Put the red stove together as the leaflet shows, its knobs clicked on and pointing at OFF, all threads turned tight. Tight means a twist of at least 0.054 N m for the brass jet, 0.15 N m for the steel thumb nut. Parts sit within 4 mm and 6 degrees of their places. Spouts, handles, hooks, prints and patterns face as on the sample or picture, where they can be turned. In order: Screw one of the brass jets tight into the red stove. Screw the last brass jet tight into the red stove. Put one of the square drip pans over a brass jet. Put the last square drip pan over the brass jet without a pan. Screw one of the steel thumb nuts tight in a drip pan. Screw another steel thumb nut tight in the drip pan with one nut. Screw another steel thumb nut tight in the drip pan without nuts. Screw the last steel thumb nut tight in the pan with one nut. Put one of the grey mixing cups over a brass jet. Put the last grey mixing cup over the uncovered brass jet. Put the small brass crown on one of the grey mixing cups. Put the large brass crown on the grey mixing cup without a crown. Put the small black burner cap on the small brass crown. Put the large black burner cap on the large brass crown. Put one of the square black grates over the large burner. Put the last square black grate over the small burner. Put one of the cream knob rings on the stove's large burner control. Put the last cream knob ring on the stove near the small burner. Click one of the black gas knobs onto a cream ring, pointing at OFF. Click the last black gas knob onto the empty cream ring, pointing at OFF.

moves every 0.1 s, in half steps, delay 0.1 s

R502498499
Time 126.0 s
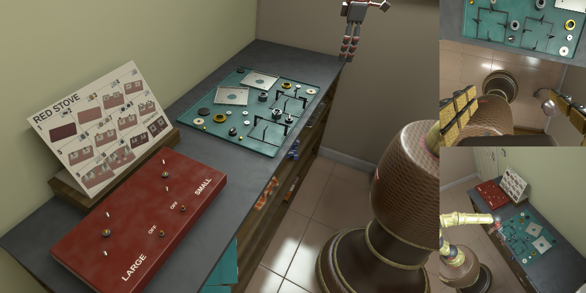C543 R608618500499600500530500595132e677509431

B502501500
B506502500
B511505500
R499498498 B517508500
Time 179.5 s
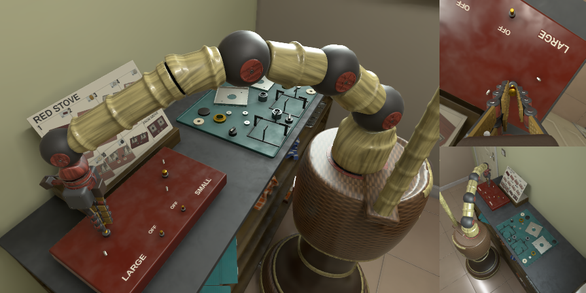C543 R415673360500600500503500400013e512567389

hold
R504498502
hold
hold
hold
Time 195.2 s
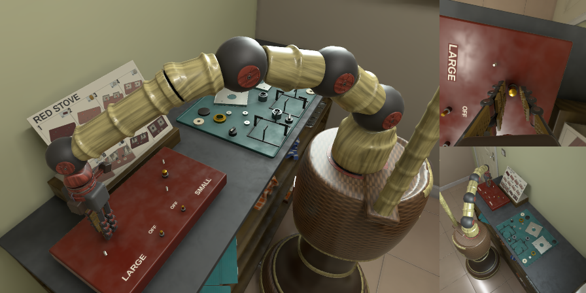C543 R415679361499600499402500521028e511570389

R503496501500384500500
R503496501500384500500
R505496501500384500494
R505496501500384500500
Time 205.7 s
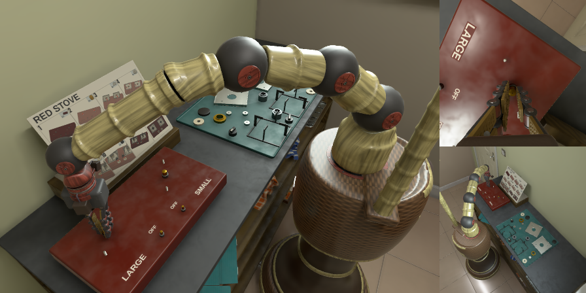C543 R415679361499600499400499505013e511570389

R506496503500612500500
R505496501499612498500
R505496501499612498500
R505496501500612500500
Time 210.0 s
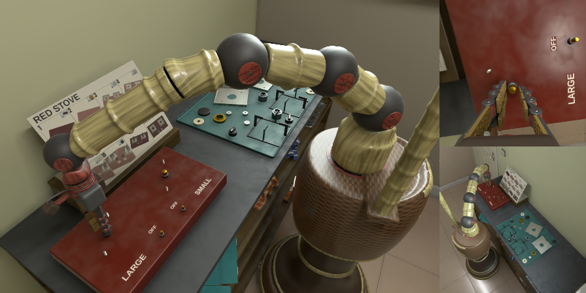C543 R415675361499600499578500438025e511569389

R548446565500494500500
R567464597500492500500
R576482613500492500500
R575490616502490499500
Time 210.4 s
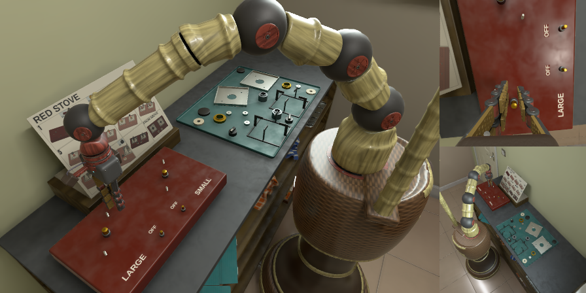C543 R426666376498600499581501442018e520554396

R573498615501490497500
R571498616501490497500
R570498619501492497500
R569496620502492499500
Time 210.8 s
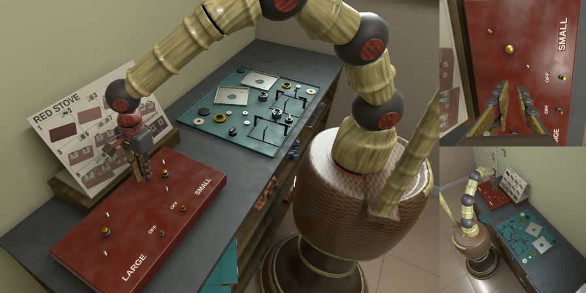C543 R440666401499600499585501448018e530542408

R565498622502490499500
R562498621502490499500
R561500622502490499500
R557500624502490499500
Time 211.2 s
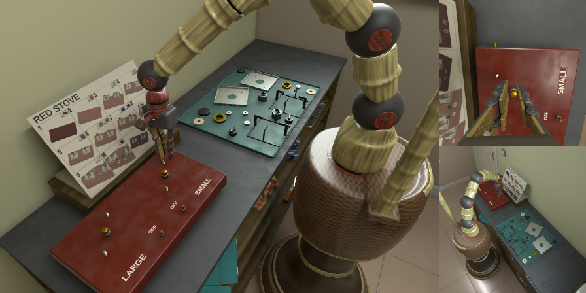C543 R454666426499600499589501454018e539535419

R555504625502490499500
R554506626502492499500
R552506627502492499500
R548506628502490499500
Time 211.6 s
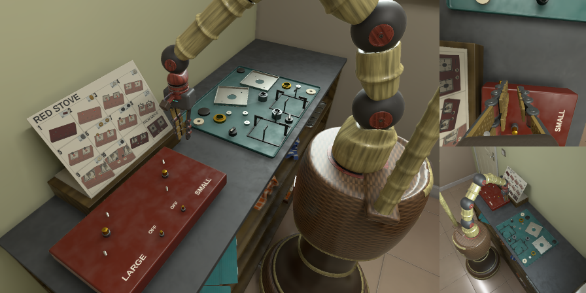C543 R465667453499600499591501459018e545532431

R546510629502490499500
R544510630502490499500
R542510631502490499500
R539508633502490499500
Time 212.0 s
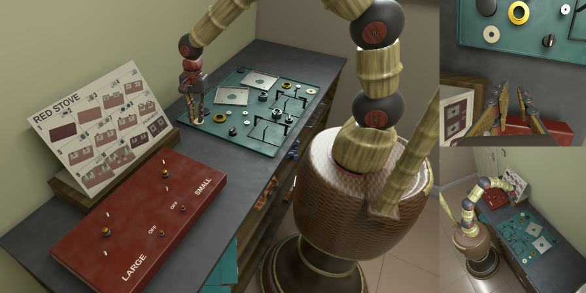C543 R474670479499600499594501466018e548533443

R536508632502492499500
R533508631503492501500
R530508633503490501500
R528508634504490500500
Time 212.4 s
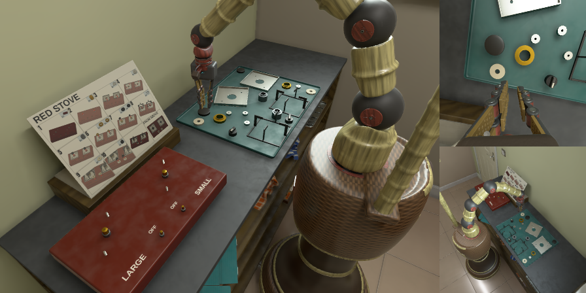C543 R481672507499600499596501472018e550537456

R527510633503490498500
R525508632502490499500
R521508634503492501500
R519510630503492501500
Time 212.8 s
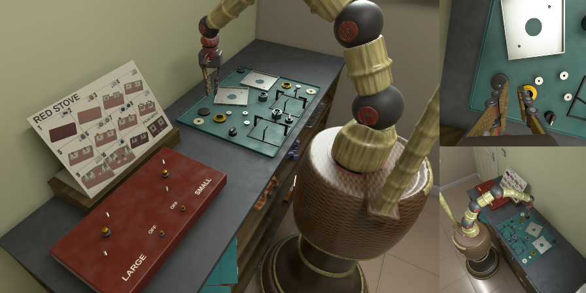C543 R487674536499600499598500480018e550546472

R516514621503492501500
R512520607503492501500
R508528581503494501500
R505532555503494501500
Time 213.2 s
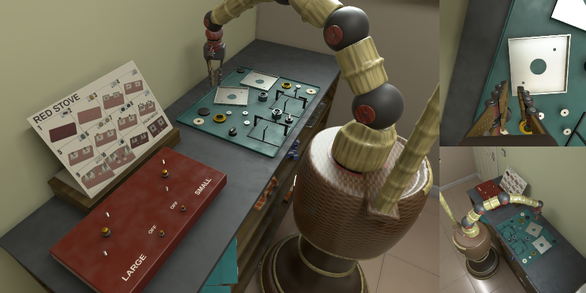C543 R490679560499600499599501485018e549558486

R503526528
R501516509
R500506500
hold
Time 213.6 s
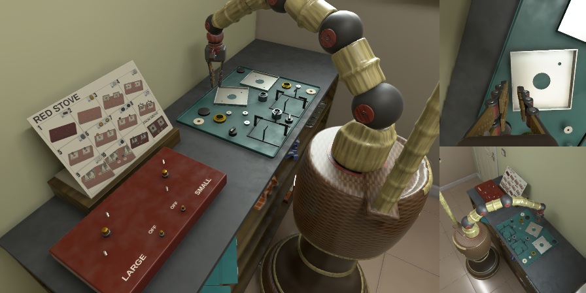C543 R490684566499600500599501487018e549565492

hold
hold
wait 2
R499496494
hold
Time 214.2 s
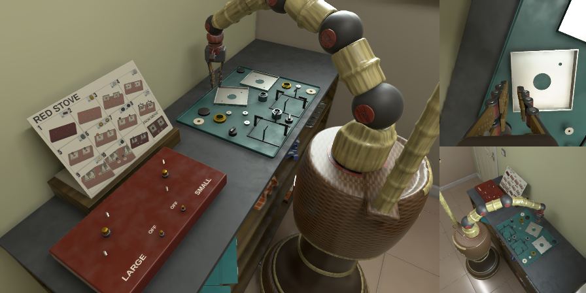C543 R490684566499600500599501487018e548566492

hold
hold
R501510497
R501524497
R502538496
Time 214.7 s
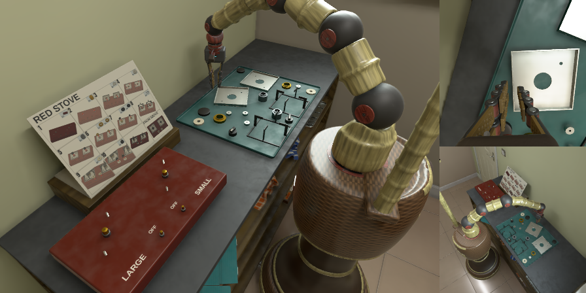C543 R490685566499600500599501487018e548566492

R502540496
R502538496
R501528497
R502518496
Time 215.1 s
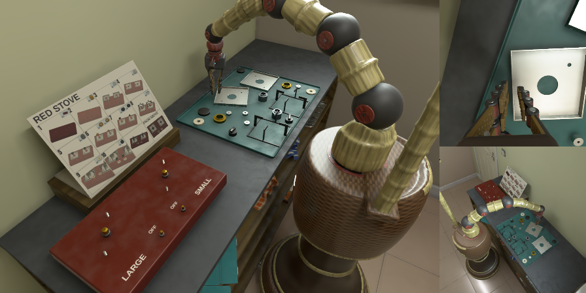C543 R490694566499600500599501487018e547571494

R501510497
hold
hold
R502494499502500499482
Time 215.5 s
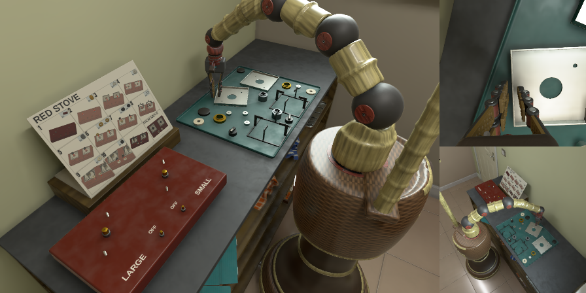C543 R490698566499600500599501487018e546573494

hold
hold
hold
hold
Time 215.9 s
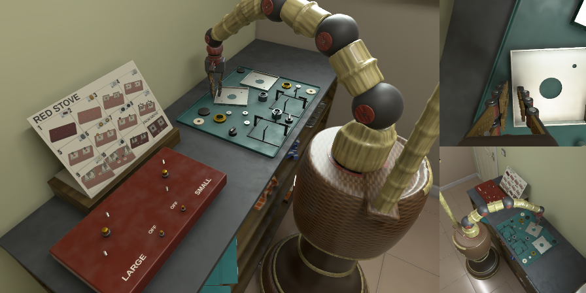C543 R490698566499600500599501487016e546573494

hold
hold
hold
hold
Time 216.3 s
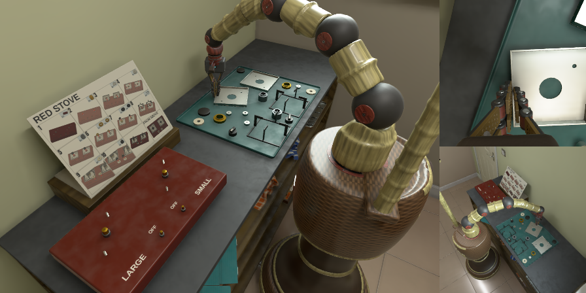C543 R490698566499600500599501487003e546573494

hold
hold
hold
R502482496
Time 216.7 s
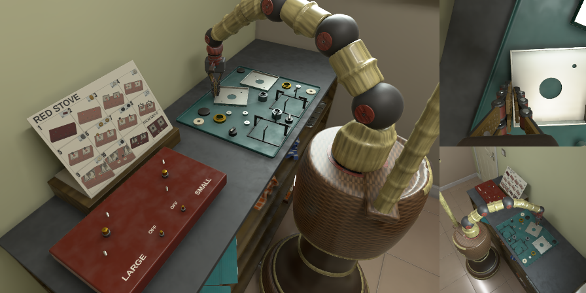C543 R490698566499600500599501487002e546573494

R502464496
R501438490500498500500
R502424476500492500500
R502424436500486500500
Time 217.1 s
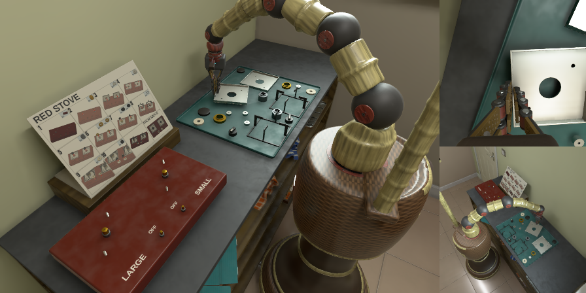C543 R490692565499600501599501488002e547569493

R502438394499480498500
R498454371499478498500
R495464366499476498500
R493472367498476497500
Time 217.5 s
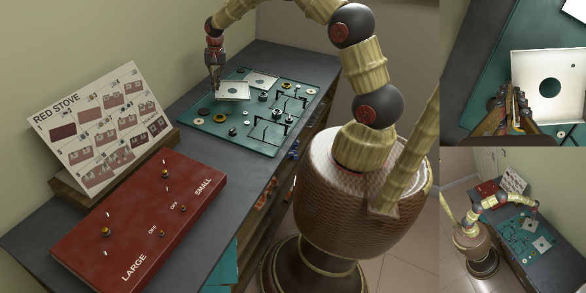C543 R490679547498600502600502501002e550552480

R492476368496476498500
R487476368496476498500
R483476366497476499500
R477474367499476498500
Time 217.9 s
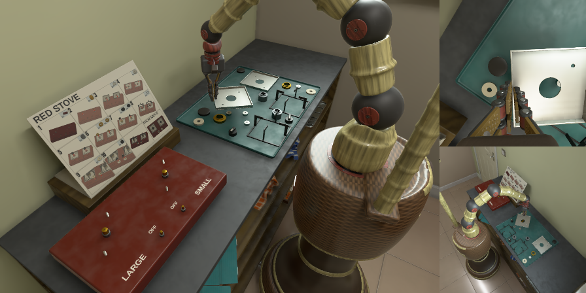C543 R488674519499600501598501518002e552540464

R474474366499476498500
R471474368499476498500
R469474369497476499500
R465474370497474499500
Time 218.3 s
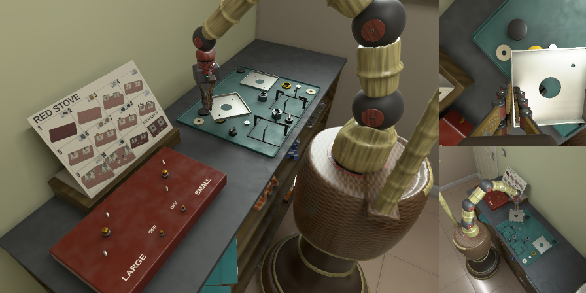C543 R482669492499600501594501535002e553533449

R460476373497474499500
R456478375499476498500
R453482374499476498500
R450486376498476501500
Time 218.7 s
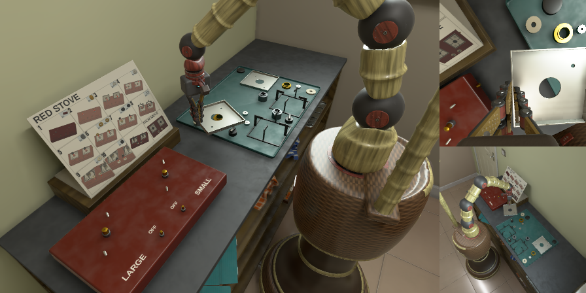C543 R474665465499600501586500551002e552529436

R447490378498476501500
R443494380498476501500
R439496381497476499500
R435498383497476499500
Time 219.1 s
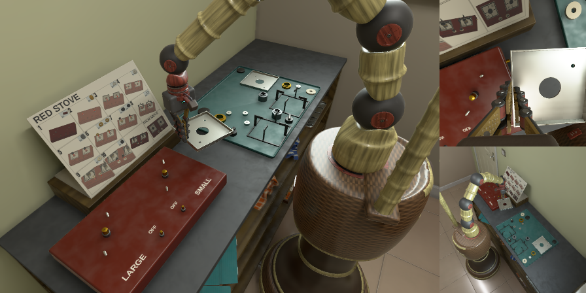C543 R463663439499600501576500565002e547530425

R433498386500476500500
R434500393500476500500
R439504401498478501500
R447514418498482501500
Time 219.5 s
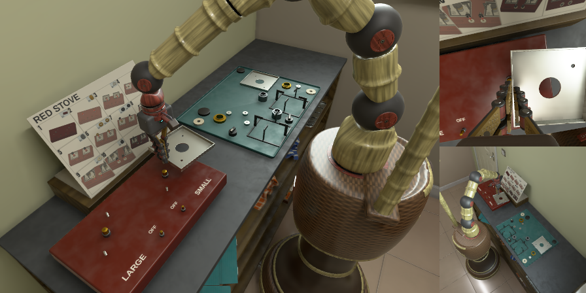C543 R449663414500600500563500577002e538536415

R455522436498486501500
R471530459498490501500
R485534479499492503500
R496526493
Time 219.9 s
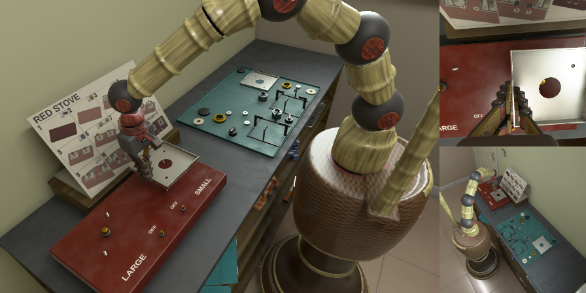C543 R439668400500600500554500584002e529543409

R501514497
R503504501
Re479506496
R501496502
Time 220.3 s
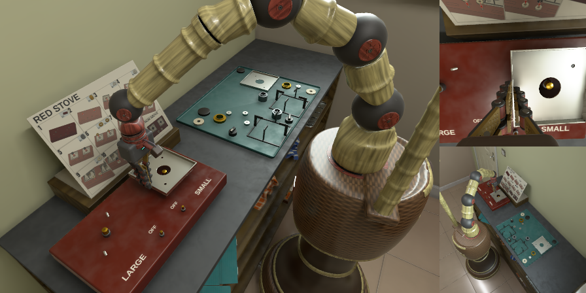C543 R439673399499600499553501585002e528545408

R503496501502500499500
hold
hold
hold
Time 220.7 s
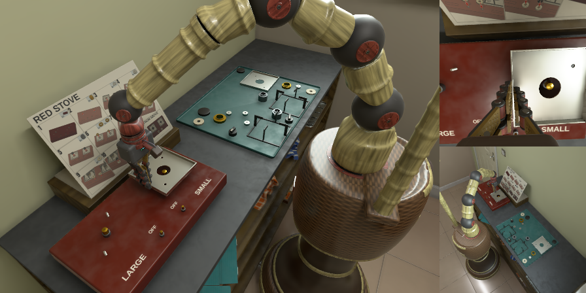C543 R438673399499600500553501585002e527545408

hold
R502496503
R504496507
hold
hold
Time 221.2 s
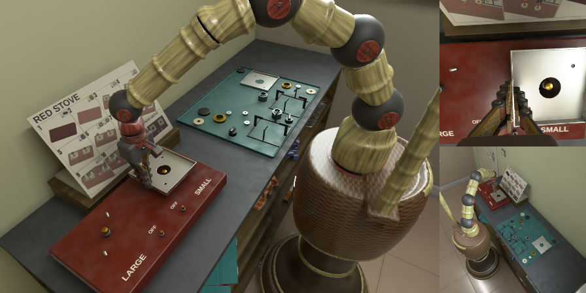C543 R439673399499600500553501585002e527545408

hold
R503500501503500498500
R503508501507498496500
R503514501
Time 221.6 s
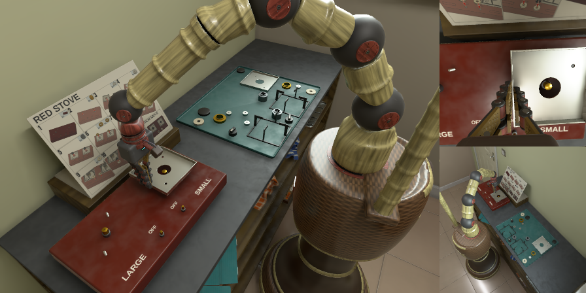C543 R439674399500600501553499585002e527545408

R503518501502500499500
R503516501
R504514502
R503510501
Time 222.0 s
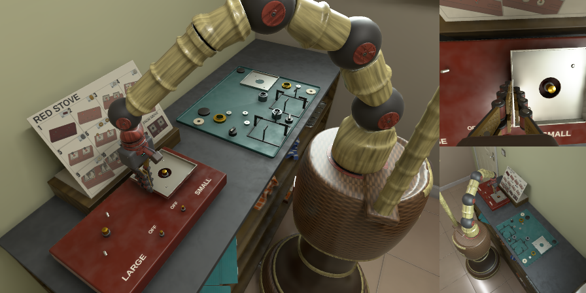C543 R439678399501600502552498585002e525548407

R503510501
R503506501
R503504501
hold
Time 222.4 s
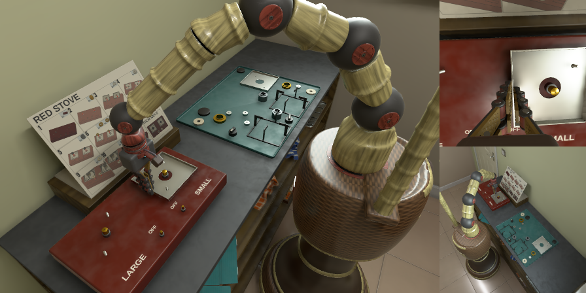C543 R439681399501600502552498585002e524549407

hold
hold
R502496503500500500510
R502496503500500500508
hold
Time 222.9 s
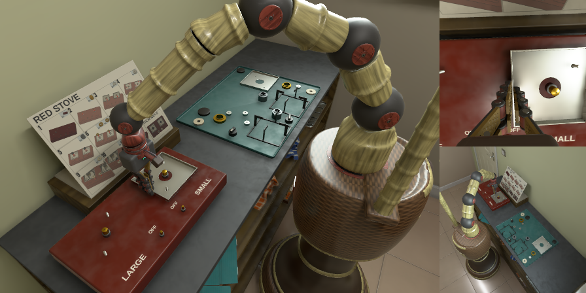C543 R439681399501600502552498585002e523550407

hold
hold
hold
hold
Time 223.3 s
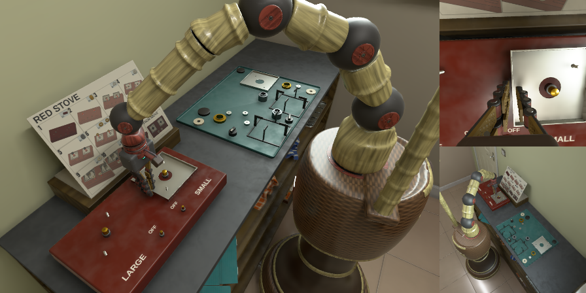C543 R439681399501600502552498585014e523550407

hold
hold
R503496501
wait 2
R503482501
R504466502500500500504
R509444511500504500500
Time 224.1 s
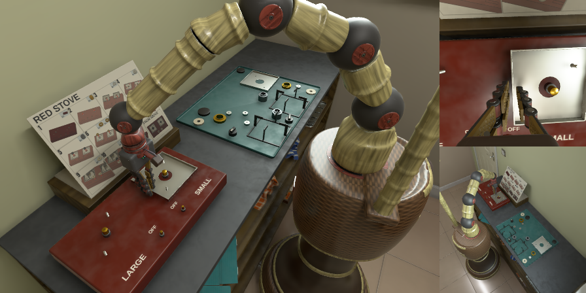C543 R438680399501600502552498585014e524549407

R521434527500510500500
R542438559498516501500
R563456591500522500500
R576474609500524500500
